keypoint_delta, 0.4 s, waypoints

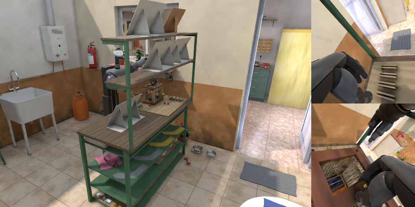R -33 704 2512, 0 100 0, 100 0 2, 17, tips 17 31 123, 25 65 125, 6 64 123, -14 43 56. L 179 682 2566, 1 100 -1, -97 0 -23, 29, tips 17 -24 123, 26 -70 124, 6 -69 125, -13 -40 66. Base. Camera 1857, 0 36 93, 100 0 0

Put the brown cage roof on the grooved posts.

R497503498517500503486500503t503522492i499487496m500491496r500499500 L500499500496500499505500501t500500500i500500500m500500500r500500500
